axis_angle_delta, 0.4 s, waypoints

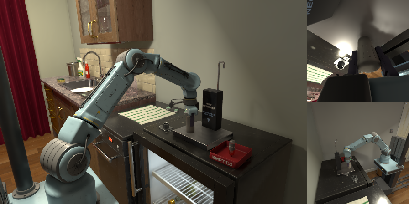R 667 65 83, 0 0 -100, -55 -84 0, 38. Base. Camera -49 -628 474, 56 78 -28, 81 -59 -4

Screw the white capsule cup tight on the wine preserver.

position: 0.5 -1.3 0.1; rotation: -0.01 0.00 -1.00 52.6; gripper: 0.0
base: 0.0 0.0 0.0
